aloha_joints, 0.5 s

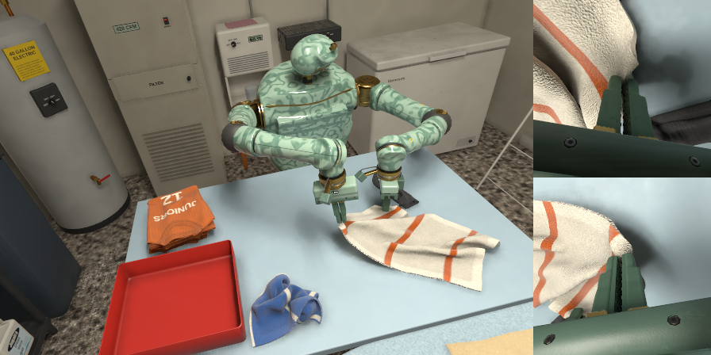R joints 125 17 -100 68 -103 97 41, 660 -73 919, 12 13 -98, -34 -93 -17, 3. L joints 101 27 -78 93 124 -122 -5, 577 111 834, 4 0 -100, -93 38 -3, 5. Torso joints 153. Base. Camera 1290 -337 1584, -80 9 -60, 21 97 -12
[1.770, 0.466, -1.360, 1.627, 2.166, -2.130, -0.088, 0.04, 2.182, 0.293, -1.752, 1.194, -1.802, 1.686, 0.721, 0.03, 0.153, 0.000, 0.000, 0.000]

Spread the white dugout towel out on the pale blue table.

[1.926, 0.474, -1.353, 1.628, 2.291, -2.203, -0.103, 0.00, 2.277, 0.322, -1.766, 1.283, -1.838, 1.753, 0.889, 0.01, 0.153, 0.000, 0.000, 0.000]
